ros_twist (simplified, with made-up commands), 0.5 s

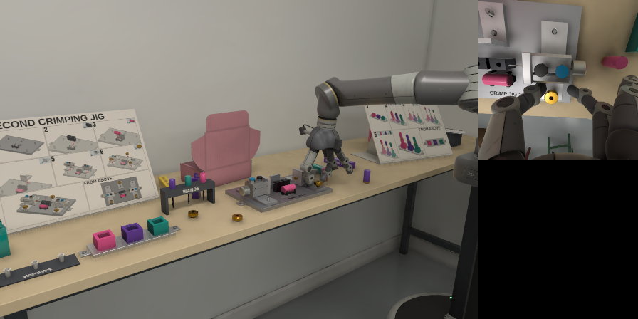R 505 -355 896, 0 -12 -99, -100 -2 0, 38, tips 0 -35 177, 30 118 163, 0 27 178, -30 125 157. Base. Camera 1395 463 1283, -55 -79 -27, -82 57 0

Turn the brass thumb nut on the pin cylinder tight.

twist: {linear: {x: 0.002, y: 0.084, z: 0.001}, angular: {x: 0.00, y: 0.00, z: 0.00}}
gripper: {position: 0.033}
thumb: {thumb_x: 0.000, thumb_y: -0.001, thumb_z: -0.002}
index: {index_x: 0.000, index_y: 0.004, index_z: -0.002}
middle: {middle_x: 0.000, middle_y: 0.000, middle_z: 0.000}
ring: {ring_x: 0.000, ring_y: 0.000, ring_z: 0.000}
cmd_vel: {linear: {x: -0.001, y: 0.000}, angular: {z: -0.003}}
